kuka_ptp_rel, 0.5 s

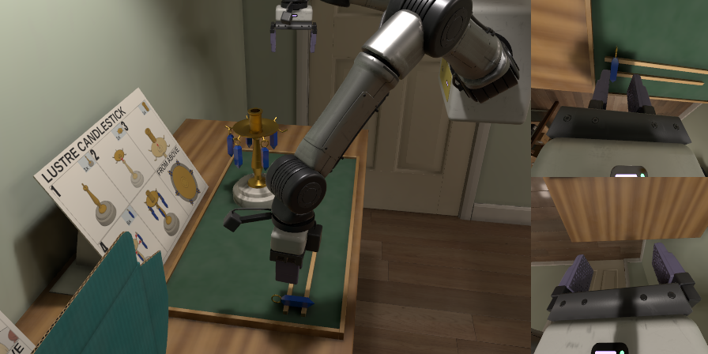R joints 100 17 -79 94 -80 101 -20, 494 -3 287, 2 3 -100, 99 15 3, 94. L joints -36 133 -30 83 -15 40 -45, 396 678 96, 6 -1 -100, -4 -100 1, 30. Torso joints 383. Base. Camera 286 1350 676, 18 -84 -50, -98 -20 -3

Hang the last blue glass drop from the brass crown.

R: PTP_REL {A1 0.01, A2 -0.02, A3 0.00, A4 -0.05, A5 -0.01, A6 0.00, A7 -0.03}
L: PTP_REL {A1 -3.66, A2 -0.07, A3 1.32, A4 -2.64, A5 0.13, A6 2.00, A7 1.56}
